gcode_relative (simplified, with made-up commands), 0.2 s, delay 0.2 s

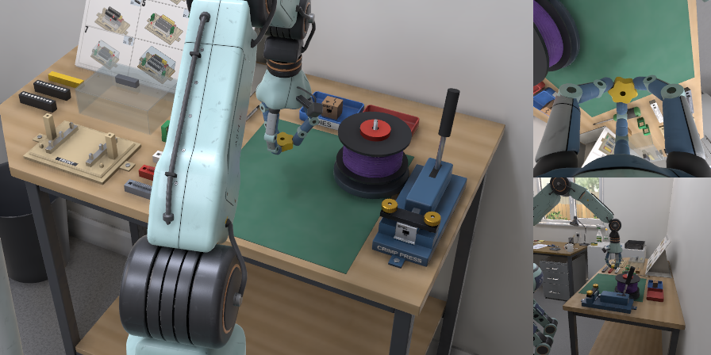R 537 -90 115, 1 0 -100, -15 99 0, 34, tips 0 -24 146, 22 13 146, -22 12 146. Base. Camera -693 -142 1024, 78 5 -63, 6 -100 0

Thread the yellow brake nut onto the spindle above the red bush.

G91 G1 X15.8 Y-43.2 Z17.7 A0.2 B-0.4 C12.6 S18.8
